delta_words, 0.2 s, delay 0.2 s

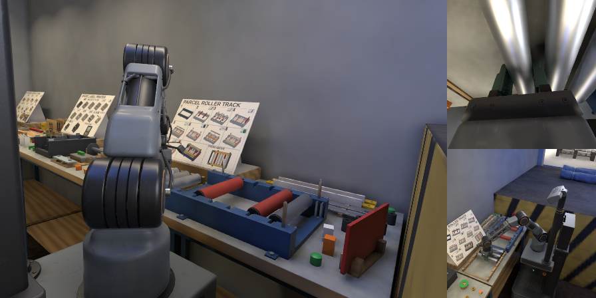R -226 270 922, 0 100 0, 80 0 -60, 37. Base. Camera 299, 1 17 99, 100 -6 0

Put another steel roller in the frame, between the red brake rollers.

R right 7 up 65 near 5 tipaway 0 close 37 B500500500
